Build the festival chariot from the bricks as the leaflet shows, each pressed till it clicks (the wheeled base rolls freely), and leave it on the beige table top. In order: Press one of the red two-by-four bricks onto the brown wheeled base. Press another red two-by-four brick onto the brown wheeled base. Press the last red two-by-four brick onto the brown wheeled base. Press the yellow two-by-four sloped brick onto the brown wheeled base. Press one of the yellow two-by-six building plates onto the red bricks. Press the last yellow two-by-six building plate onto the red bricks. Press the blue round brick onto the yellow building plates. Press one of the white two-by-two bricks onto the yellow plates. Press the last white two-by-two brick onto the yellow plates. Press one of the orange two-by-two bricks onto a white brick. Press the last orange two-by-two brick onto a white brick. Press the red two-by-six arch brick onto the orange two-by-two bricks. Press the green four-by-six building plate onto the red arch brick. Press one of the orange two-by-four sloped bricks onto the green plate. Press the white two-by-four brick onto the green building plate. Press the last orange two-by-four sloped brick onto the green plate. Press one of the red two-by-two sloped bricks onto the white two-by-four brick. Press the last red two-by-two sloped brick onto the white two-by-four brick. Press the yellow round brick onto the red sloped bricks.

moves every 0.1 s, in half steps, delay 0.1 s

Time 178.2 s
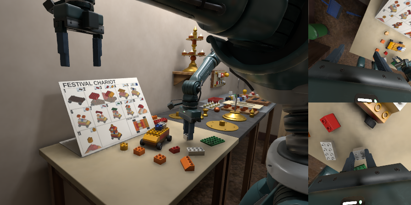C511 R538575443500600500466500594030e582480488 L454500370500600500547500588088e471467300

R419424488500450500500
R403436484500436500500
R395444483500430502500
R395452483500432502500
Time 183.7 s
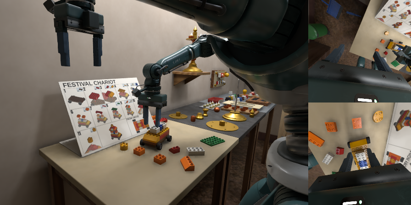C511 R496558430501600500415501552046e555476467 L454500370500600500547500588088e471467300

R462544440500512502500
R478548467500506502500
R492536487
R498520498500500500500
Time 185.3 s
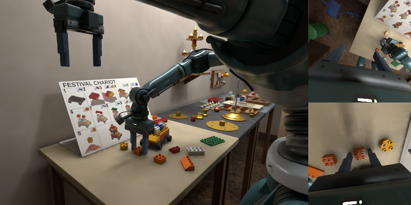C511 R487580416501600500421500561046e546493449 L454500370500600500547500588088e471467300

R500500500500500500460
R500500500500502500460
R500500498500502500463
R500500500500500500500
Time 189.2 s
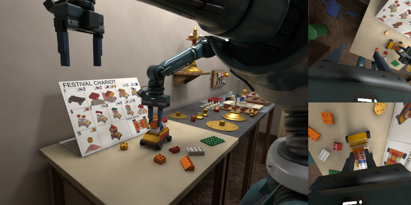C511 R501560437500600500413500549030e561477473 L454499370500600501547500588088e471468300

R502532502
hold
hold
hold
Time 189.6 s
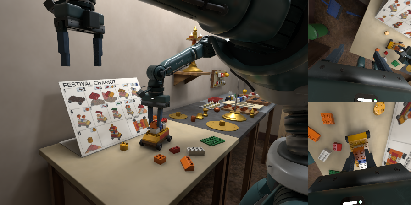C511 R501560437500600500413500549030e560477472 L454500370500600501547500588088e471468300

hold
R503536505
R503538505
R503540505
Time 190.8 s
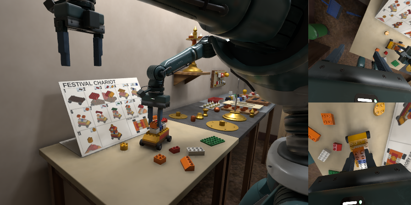C511 R501560437500600499412500548030e561477473 L454499370500600501547499588088e471468300

hold
hold
R503528505
R503516505
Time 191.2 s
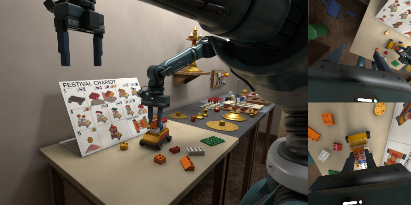C511 R501560437499600499412500548030e561477473 L454499370500600501547499588088e471468300

R503510505
R502506502
R500504500
R500502500
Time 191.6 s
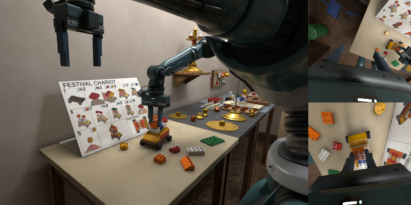C511 R501560437500600499412500548030e561477473 L454500370500600501547500588088e471468300

R500498500
R500496500
R500496500
hold
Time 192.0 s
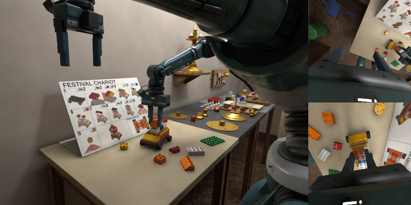C511 R501559437500600499412501548030e561476473 L454499370500600501547500588088e471468300

hold
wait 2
R502500502498502502500
hold
R502502502
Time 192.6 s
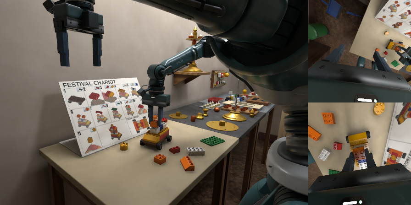C511 R502559438499600498413500549030e562476474 L454500370500600501547500588088e471468300

R500504500
R500506500
R500508500
hold
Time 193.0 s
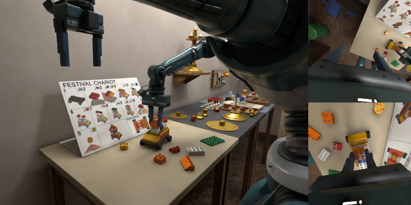C511 R502560438499600498413500549030e562477474 L454500370500600501547500588088e471468300

R500506500
hold
hold
hold
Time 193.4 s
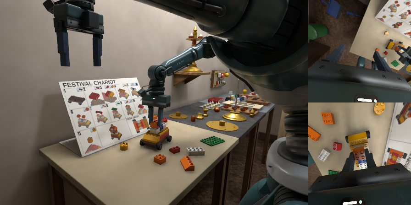C511 R502560438499600498413500549030e562477474 L454500370500600501547500588088e471468300

hold
R500502500
R500500500
R500496500
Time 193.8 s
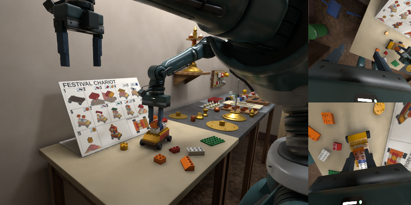C511 R502560438499600498413500549030e562477474 L454500370500600500547500588088e471468300

hold
R500496500
hold
R500500500
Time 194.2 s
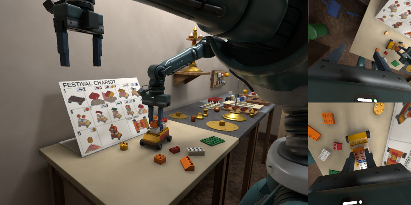C511 R502559438499600498413500549030e562477474 L454500370500600500547500588088e471468300

R500504500
R500506500
R500506498
R500506500
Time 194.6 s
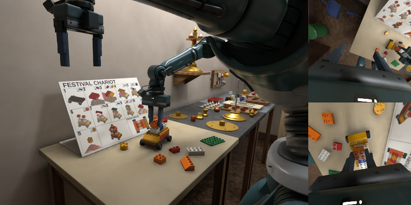C511 R502560438499600498413500549030e562477474 L454500370500600501547500588088e471468300

hold
hold
hold
hold
R502502500
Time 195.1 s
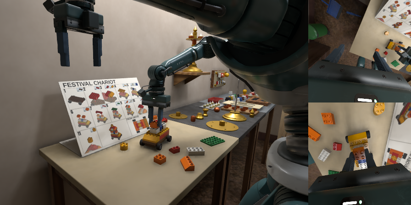C511 R501560437499600498413500549030e562477474 L454500370500600501547500588088e471468300

R502500500
R500496500
R500494500
hold
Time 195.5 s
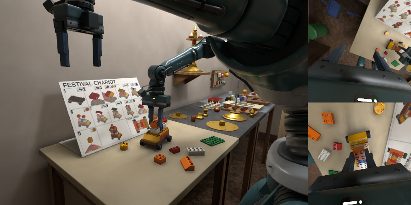C511 R502559438499600498413500549030e562477474 L454500370500600500547500588088e471468300

R500498498
R500502498
R498504500
R500506500
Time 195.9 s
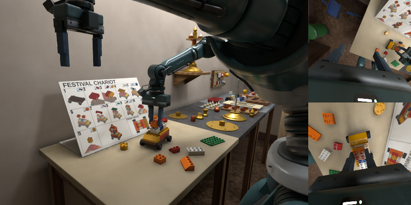C511 R502559437499600498413500549030e562476474 L454500370500600501547500588088e471468300

R500506500
R500506500
hold
hold
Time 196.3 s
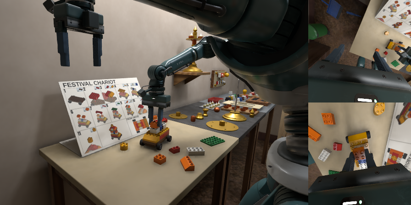C511 R502560437499600498413500549030e562477474 L454500370500600501547500588088e471468300

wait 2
R500502502
R500500502
R500496500
R500494500
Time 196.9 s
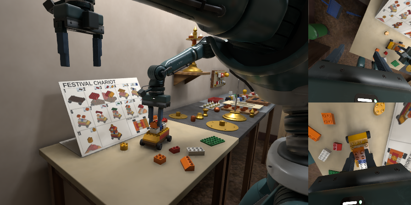C511 R501560437499600498413500549030e562477474 L454500370500600500547500588088e471468300

hold
hold
hold
R500504500
R500506500
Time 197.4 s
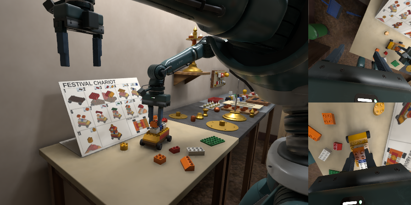C511 R501559437499600498413500549030e562477474 L454500370500600500547500588088e471468300

R500506500
R500506500
hold
hold
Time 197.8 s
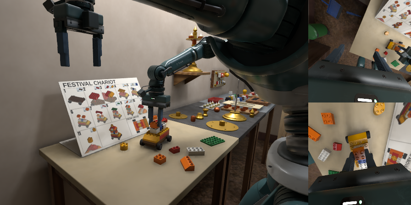C511 R501560437499600498413500549030e562477474 L454500370500600501547500588088e471468300

hold
hold
R500512500
R500520500
R502524502
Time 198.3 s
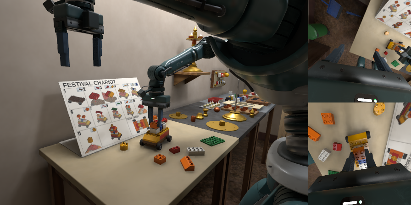C511 R501560437499600498413500548030e562477474 L454500370500600501547500588088e471468300

R502524502
R502526502
hold
hold
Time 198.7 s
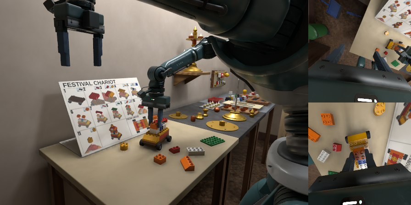C511 R501561437499600498413500549030e561478473 L454499370500600501547500588088e471468300

hold
hold
R501516504
R501506504
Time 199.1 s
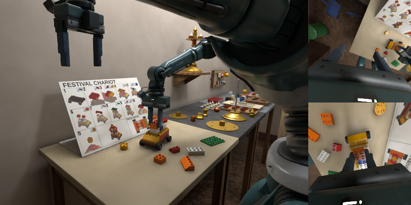C511 R501561437499600498413500549030e561478473 L454500370500600501547500588088e471468300

R502502502
R500500500498500500513
R500500500
hold
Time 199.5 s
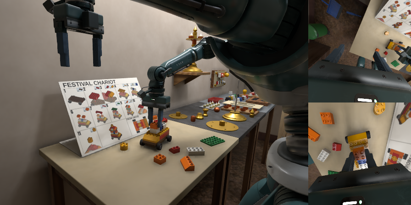C511 R501561437499600498413500548036e562478474 L454500370500600500547500588088e471468300

hold
R500496500
R500478500
R501460492500502500500
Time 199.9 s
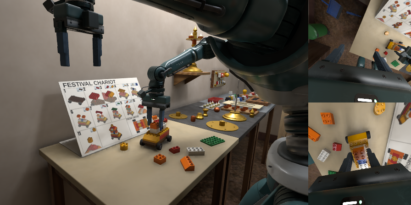C511 R501560437499600498413500549043e562478474 L454500370500600501547500588088e471468300

R506464456500506500500
R510480419502512500503e472476470
R513504397502518498500
R513524391502522498500
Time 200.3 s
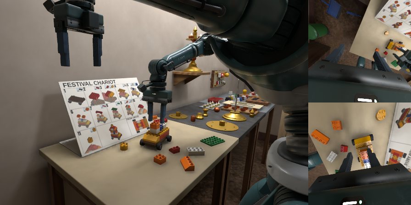C511 R503554429499600498415500553046e560473471 L454500370500600500547500588088e471468300

R513538393502524498500
R512540403502520498500
R510546431500512498500
R505546462
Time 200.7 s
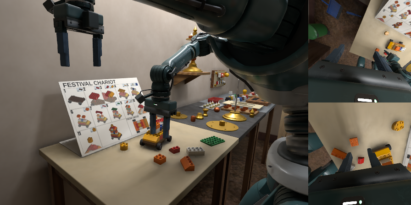C511 R505561406500600500425500566046e549476458 L454500370500600500547500588088e471468300

R502534486500502500500
R501520496
R500510500
hold
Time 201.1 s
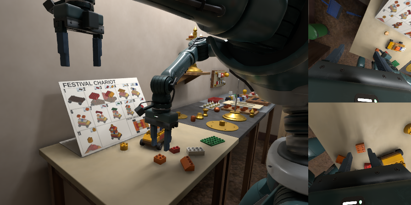C511 R506568401500600501426500568046e547481454 L454500370500600500547500588088e471468300

hold
R498522502
R495544503
R496554501
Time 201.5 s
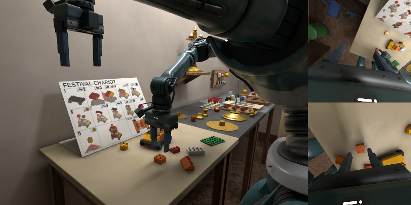C511 R505570401500600501426500568046e547482454 L454500370500600501547500588088e471468300

R498548502
R500530500
hold
hold
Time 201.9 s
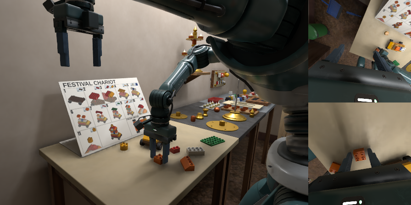C511 R505580401501600501426500568046e546489452 L454500370500600500547500588088e471468300

R500500500500500500460
R500500500500500500460
R500500500500500500460
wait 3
R500500500500500500460
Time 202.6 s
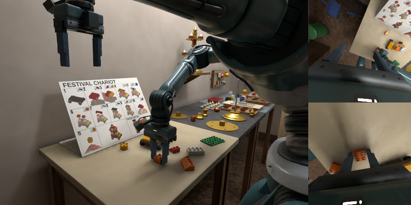C511 R505580401500600501426500568041e546489452 L454500370500600501547500588088e471468300

hold
hold
hold
R500474500
R500446502
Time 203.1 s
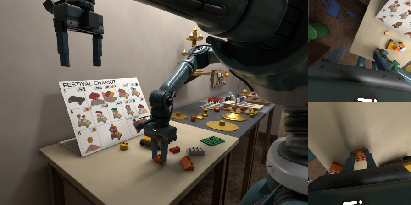C511 R505580401500600501426500568030e546489452 L454500370500600501547500588088e471468300

R500420514500496500500
R502404531500492500500
R505408563500488500500e533436555
R507426592500486500500e545448565
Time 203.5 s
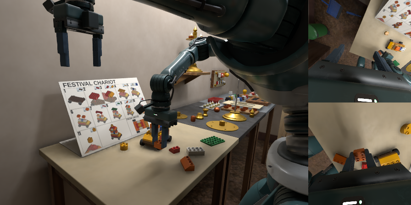C511 R505564404500600501424499565030e548479457 L454500370500600501547500588088e471468300

R507446610498484498500e559460571
R508460614500482498500
R505462618500482500500
R508468616500484500500
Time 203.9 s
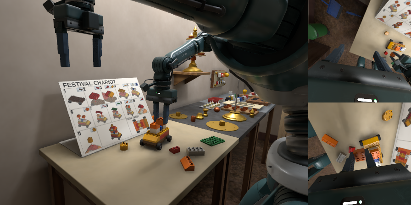C511 R507551426500600500417500556030e560469472 L454500370500600500547500588088e471468300

R508490602500490500500
R505512579
R504524545
R502526514
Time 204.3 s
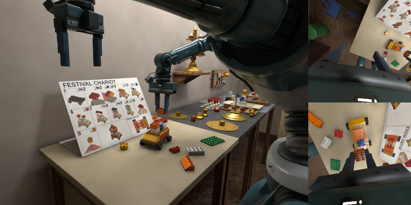C511 R509548448500600499413500549030e571469481 L454500370500600501547500588088e471468300

R500520500
R498512498
hold
R500502500
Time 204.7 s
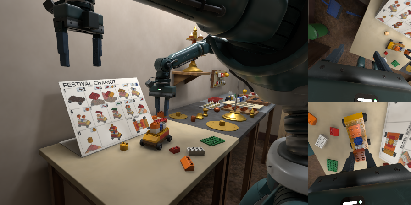C511 R509552450500600500413500549030e572471481 L454500370500600501547500588088e471468300

hold
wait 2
R500504500500498500500
R500510500
R500516500
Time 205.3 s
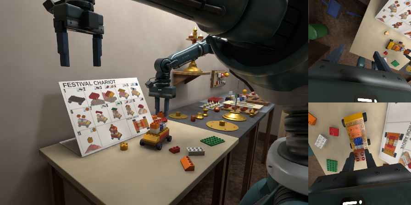C511 R509553450500600500413500549030e571472481 L454500370500600501547500588088e471468300

R500522500
R500522500
R500518500
R500514500
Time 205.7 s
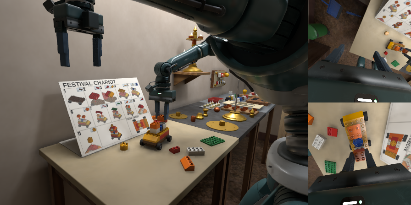C511 R509557450500600500412500548030e571474481 L454500370500600500547500588088e471468300

R500510500
R500508500
R500506500
R500506500
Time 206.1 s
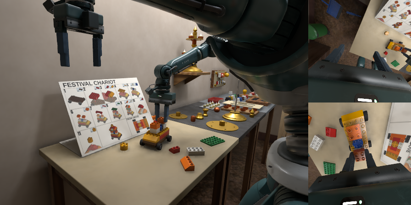C511 R509559450500600500413500548030e570475481 L454500370500600501547500588088e471468300

hold
hold
hold
hold
R500512500
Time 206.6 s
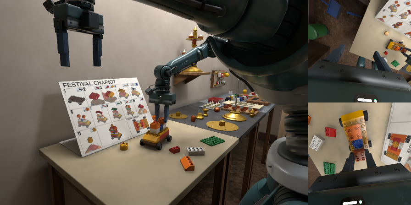C511 R509559450500600500413500548030e570475481 L454500370500600501547500588088e471468300

R500520500
R500526500
R502530502
hold
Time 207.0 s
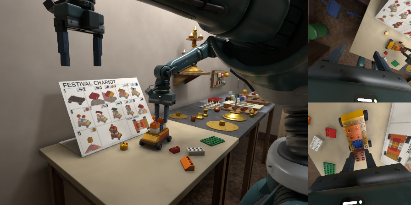C511 R508559450500600500413500548030e570476480 L454499370500600501547499588088e471468300

R503532505
hold
hold
hold
R503524505
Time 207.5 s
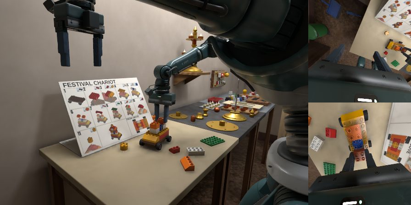C511 R508559450500600500412500548030e570476480 L454500370500600501547499588088e471468300

R503516505
R502510502
R502506502
R500504500
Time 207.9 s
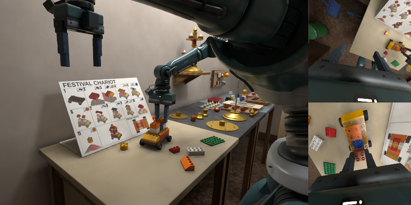C511 R509559450500600500413500548030e570476481 L454500370500600501547500588088e471468300

R500500500
R500498500
R500496500
R500494500
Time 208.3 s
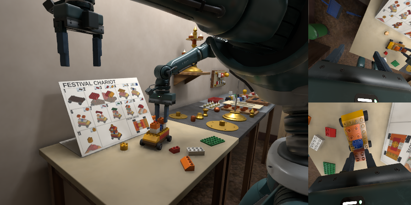C511 R509559450500600500412500548030e570476481 L454500370500600500547500588088e471468300

Re496492497
R500500500
hold
hold
